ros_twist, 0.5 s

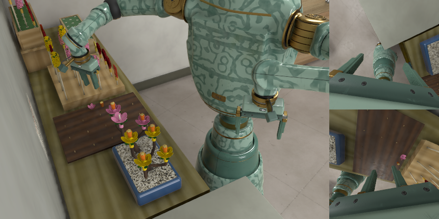R 368 -461 220, -11 0 -99, 11 -99 -1, 42. L 294 221 261, 0 0 -100, 41 -91 0, 110. Base. Camera 1011 473 949, -59 -51 -63, -62 79 -6

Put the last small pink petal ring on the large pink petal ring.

right_twist: {linear: {x: -0.062, y: -0.152, z: -0.167}, angular: {x: -0.02, y: 0.07, z: 0.39}}
right_gripper: {position: 0.042}
left_twist: {linear: {x: 0.000, y: 0.000, z: 0.000}, angular: {x: 0.00, y: 0.00, z: 0.00}}
left_gripper: {position: 0.110}
cmd_vel: {linear: {x: 0.000, y: 0.000}, angular: {z: 0.000}}
